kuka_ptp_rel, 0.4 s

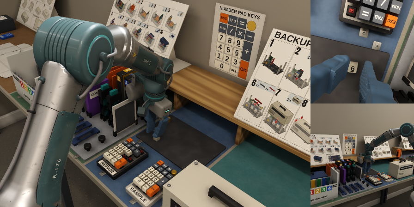R joints -25 33 93 7 52 18, 558 276 51, 0 11 -99, -5 99 11, 21. Torso joints 41. Base. Camera 72 -344 699, 52 64 -57, 78 -63 0

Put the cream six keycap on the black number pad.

PTP_REL {A1 0.48, A2 1.41, A3 -0.74, A4 0.89, A5 -0.09, A6 -4.94}
GRIP(21.6)
